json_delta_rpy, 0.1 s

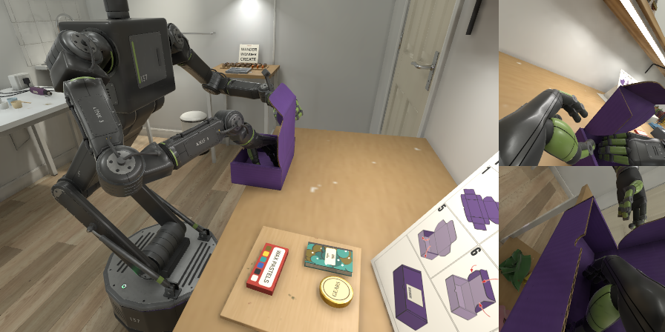R 483 -37 795, 42 -7 -90, 23 97 3, 82, tips 9 -2 124, 16 95 125, 3 95 125, -13 95 122, -28 96 107. L 499 156 902, 3 -96 -29, -99 1 -13, 37, tips 15 -21 124, 24 -73 125, 6 -73 125, -10 -40 66, -21 -39 59. Base. Camera 636 -812 1241, -23 84 -48, 97 26 -1

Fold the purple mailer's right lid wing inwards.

{"right": {"position": {"x": -5.1, "y": -2.0, "z": 20.8}, "rotation": {"roll": -0.1, "pitch": 0.0, "yaw": 0.5}, "grip": 0.86, "index": {"index_x": 1.9, "index_y": 0.8, "index_z": 0.3}, "ring": {"ring_x": 0.0, "ring_y": -1.2, "ring_z": -0.5}, "little": {"little_x": 0.1, "little_y": -1.1, "little_z": 0.4}}, "left": {"position": {"x": -19.8, "y": 0.8, "z": -1.4}, "rotation": {"roll": 5.0, "pitch": -7.1, "yaw": -2.8}, "grip": 0.51, "thumb": {"thumb_x": 0.0, "thumb_y": 1.1, "thumb_z": 0.0}, "index": {"index_x": 0.0, "index_y": -1.2, "index_z": 0.0}}}
